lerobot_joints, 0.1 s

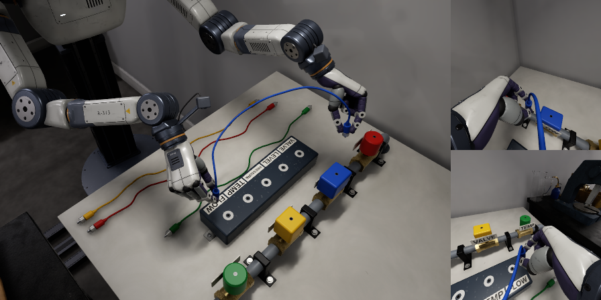R joints 56 1 -48 65 2 -69 91, 761 18 151, 38 39 -84, 81 -58 10, 2, tips 16 35 124, 17 59 125, 6 45 63, -10 43 56, -22 42 51. L joints 60 14 -7 57 -1 -67 64, 824 347 225, 48 -28 -83, -56 -83 -4, 2, tips 13 -34 124, 18 -58 125, 7 -45 63, -10 -43 55, -22 -42 50. Torso joints 722. Base. Camera 1127 -201 807, -53 37 -76, 57 82 0
{"right_j1.pos": 56.2, "right_j2.pos": 0.7, "right_j3.pos": -47.7, "right_j4.pos": 65.0, "right_j5.pos": 1.8, "right_j6.pos": -68.8, "right_j7.pos": 91.3, "right_grip.pos": 2, "right_thumb_x.pos": 16.5, "right_thumb_y.pos": 34.9, "right_thumb_z.pos": 123.8, "right_index_x.pos": 17.1, "right_index_y.pos": 59.3, "right_index_z.pos": 125.0, "right_middle_x.pos": 6.4, "right_middle_y.pos": 45.1, "right_middle_z.pos": 62.7, "right_ring_x.pos": -9.8, "right_ring_y.pos": 42.7, "right_ring_z.pos": 55.9, "right_little_x.pos": -22.1, "right_little_y.pos": 42.1, "right_little_z.pos": 51.1, "left_j1.pos": 59.6, "left_j2.pos": 14.1, "left_j3.pos": -6.8, "left_j4.pos": 56.6, "left_j5.pos": -0.8, "left_j6.pos": -67.4, "left_j7.pos": 63.8, "left_grip.pos": 2, "left_thumb_x.pos": 12.6, "left_thumb_y.pos": -34.2, "left_thumb_z.pos": 123.6, "left_index_x.pos": 18.2, "left_index_y.pos": -58.0, "left_index_z.pos": 125.3, "left_middle_x.pos": 6.8, "left_middle_y.pos": -44.7, "left_middle_z.pos": 62.8, "left_ring_x.pos": -9.9, "left_ring_y.pos": -43.1, "left_ring_z.pos": 55.5, "left_little_x.pos": -22.2, "left_little_y.pos": -41.9, "left_little_z.pos": 50.4, "t1.pos": 722.3, "forward.pos": 0.0, "left.pos": 0.0, "turn_left.pos": 0.0}

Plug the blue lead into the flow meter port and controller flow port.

{"right_j1.pos": 53.4, "right_j2.pos": 0.0, "right_j3.pos": -46.7, "right_j4.pos": 62.5, "right_j5.pos": 1.9, "right_j6.pos": -64.4, "right_j7.pos": 96.1, "right_grip.pos": 0, "right_thumb_x.pos": 20.4, "right_thumb_y.pos": 61.0, "right_thumb_z.pos": 112.7, "right_index_x.pos": 20.4, "right_index_y.pos": 33.9, "right_index_z.pos": 113.0, "right_middle_x.pos": 6.4, "right_middle_y.pos": 44.7, "right_middle_z.pos": 63.1, "right_ring_x.pos": -10.3, "right_ring_y.pos": 42.2, "right_ring_z.pos": 56.2, "right_little_x.pos": -21.8, "right_little_y.pos": 42.1, "right_little_z.pos": 51.2, "left_j1.pos": 60.1, "left_j2.pos": 11.6, "left_j3.pos": -6.4, "left_j4.pos": 51.6, "left_j5.pos": -2.0, "left_j6.pos": -62.6, "left_j7.pos": 68.2, "left_grip.pos": 0, "left_thumb_x.pos": 18.8, "left_thumb_y.pos": -60.6, "left_thumb_z.pos": 112.8, "left_index_x.pos": 21.2, "left_index_y.pos": -31.9, "left_index_z.pos": 112.4, "left_middle_x.pos": 6.8, "left_middle_y.pos": -44.7, "left_middle_z.pos": 62.7, "left_ring_x.pos": -10.1, "left_ring_y.pos": -42.7, "left_ring_z.pos": 55.4, "left_little_x.pos": -21.8, "left_little_y.pos": -41.9, "left_little_z.pos": 50.3, "t1.pos": 722.4, "forward.pos": 0.0, "left.pos": -0.1, "turn_left.pos": 0.0}
